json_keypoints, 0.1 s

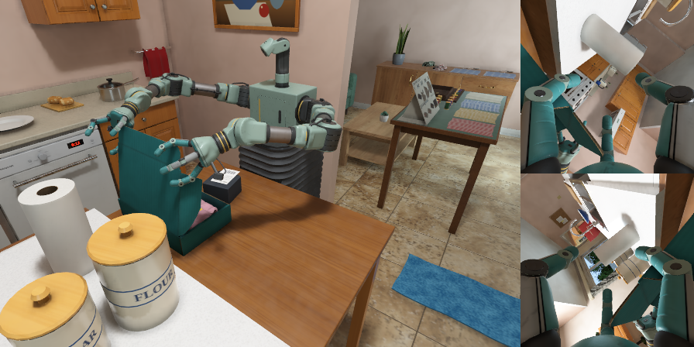R 798 -162 314, 85 45 -28, -53 74 -41, 92, tips 0 -54 147, 46 27 147, -47 27 147. L 792 174 314, 85 -44 -29, 52 75 41, 90, tips 0 54 147, 44 -27 147, -46 -27 146. Base. Camera 1183 840 710, -66 -56 -50, -64 77 -1
{"right": {"points": [696.3, -215.8, 347.7, 827.6, -203.3, 336.5, 768.3, -120.5, 290.6], "thumb": [0.0, -54.4, 146.5], "index": [46.3, 26.5, 146.8], "middle": [-46.6, 27.1, 146.7]}, "left": {"points": [690.0, 226.6, 348.3, 821.0, 215.3, 335.9, 763.4, 132.9, 291.2], "thumb": [0.0, 53.9, 146.9], "index": [44.3, -26.5, 147.0], "middle": [-46.1, -26.9, 146.1]}, "base": [0.0, 0.0, 0.000]}

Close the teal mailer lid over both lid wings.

{"right": {"points": [695.9, -216.1, 347.6, 827.1, -203.5, 336.2, 767.7, -120.8, 290.5], "thumb": [0.0, -54.2, 146.5], "index": [46.1, 27.0, 146.8], "middle": [-46.7, 26.9, 146.7]}, "left": {"points": [688.7, 238.1, 364.0, 818.7, 224.4, 344.5, 756.7, 141.5, 304.8], "thumb": [0.0, 53.8, 146.9], "index": [46.3, -26.6, 146.9], "middle": [-47.1, -26.9, 147.0]}, "base": [0.1, 0.0, 0.000]}
